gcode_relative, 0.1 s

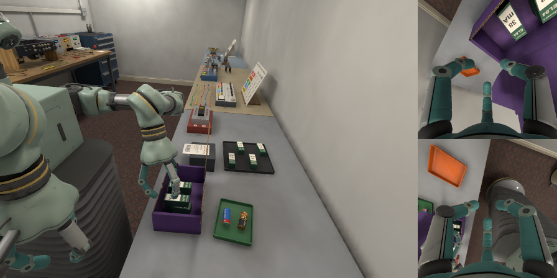R 340 -292 238, 0 1 -100, -97 26 0, 36, tips 0 -26 146, 22 13 147, -22 13 146. L 462 -80 165, 23 -28 -93, 29 93 -21, 54, tips 0 35 147, 30 -18 147, -30 -18 146. Base. Camera 564 -460 576, 0 85 -53, 100 5 7

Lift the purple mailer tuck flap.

T1 G91 G1 X6.5 Y9.1 Z3.4 A0.2 B0.0 C0.5 S32.8
T1 M100 (thumb) 0.0 3.1 0.2
T1 M100 (index) -2.3 -2.4 0.1
T1 M100 (middle) 2.4 -2.1 -0.1
T2 G91 G1 X1.5 Y9.9 Z1.8 A-0.3 B-1.0 C-2.0 S50.5
T2 M100 (thumb) 0.0 -2.8 0.0
T2 M100 (index) -2.7 2.1 -0.1
T2 M100 (middle) 1.9 1.9 0.1
